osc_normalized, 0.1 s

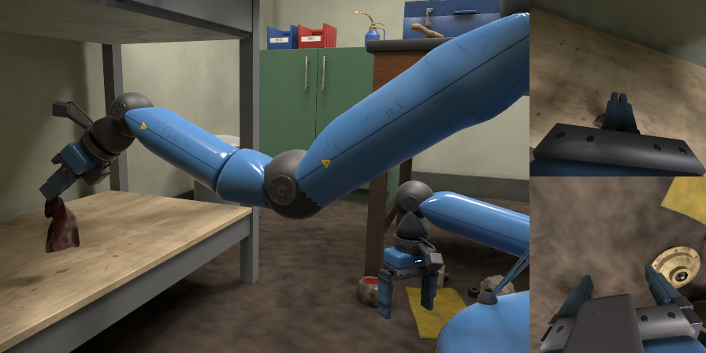R 432 90 157, 0 0 -100, 0 -100 0, 94. L 634 743 404, 44 64 -63, 83 -56 1, 3. Camera -259 666 590, 92 -35 -19, -36 -93 1

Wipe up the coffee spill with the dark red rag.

[0.000, 0.000, 0.000, 0.000, 0.000, 0.000, -1.00, -0.065, 0.061, -0.012, 0.003, 0.010, 0.030, 0.95]
